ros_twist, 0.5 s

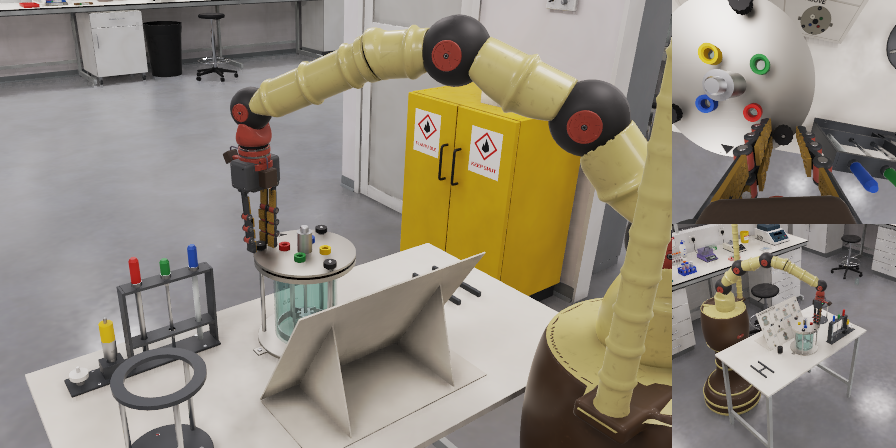R 690 360 237, -2 -1 -100, -22 97 0, 33. Base. Camera -375 920 810, 74 -53 -41, -58 -82 1

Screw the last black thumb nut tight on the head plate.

twist: {linear: {x: 0.001, y: 0.001, z: 0.000}, angular: {x: -0.01, y: 0.00, z: -0.79}}
gripper: {position: 0.000}
cmd_vel: {linear: {x: 0.000, y: 0.000}, angular: {z: 0.000}}
